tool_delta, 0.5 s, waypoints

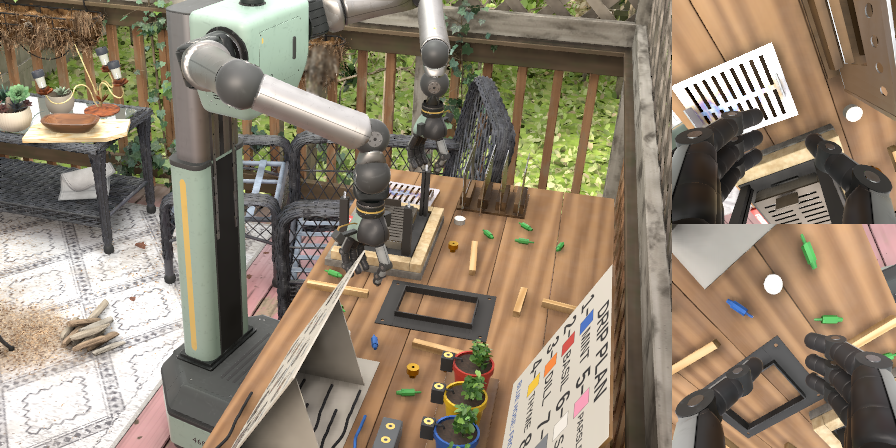R 84 981 1611, -1 100 0, -66 0 75, 42, tips 0 -30 145, 23 29 147, 0 29 147, -23 29 146. L 271 982 2192, 0 100 0, 70 0 -71, 41, tips 0 30 145, 23 -29 147, 0 -29 147, -23 -29 147. Base. Camera 1113, 1 47 88, 100 -2 0

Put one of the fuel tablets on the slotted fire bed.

R500500500500500500501t500499500i500500500m500500500r500500500 L500500500500500500501t500500500i500500500m500500500r500500500 B495509490
